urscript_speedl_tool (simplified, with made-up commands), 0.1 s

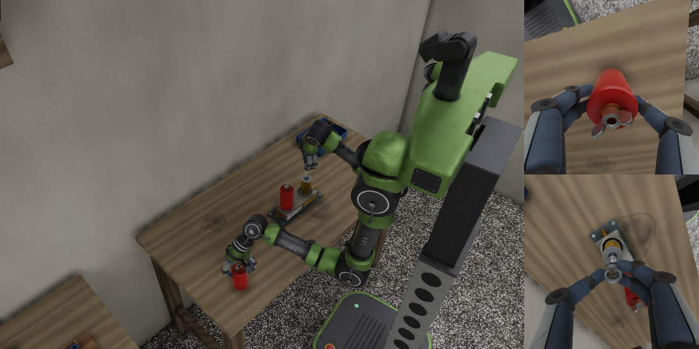R 165 1275 1341, -1 100 0, 32 0 -95, 14, tips 0 -16 144, 12 16 146, -12 15 146. L -107 1397 904, 0 100 0, -91 0 -41, 49, tips 0 35 145, 12 -32 146, -12 -31 146. Base. Camera 2304, -1 70 71, 100 2 0

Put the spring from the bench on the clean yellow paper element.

right: speedl(in_tool([-0.007, -0.003, 0.087, 0.00, 0.00, 0.00]), a=5)
right: rq_move(255)
right: set_thumb([0.000, 0.000, 0.000])
right: set_index([0.000, 0.000, 0.000])
right: set_middle([0.000, 0.000, 0.000])
left: speedl(in_tool([0.000, 0.000, 0.000, 0.00, 0.00, 0.00]), a=5)
left: rq_move(186)
left: set_thumb([0.000, 0.000, 0.000])
left: set_index([0.000, 0.000, 0.000])
left: set_middle([0.000, 0.000, 0.000])
set_base([0.000, 0.000, 0.00])
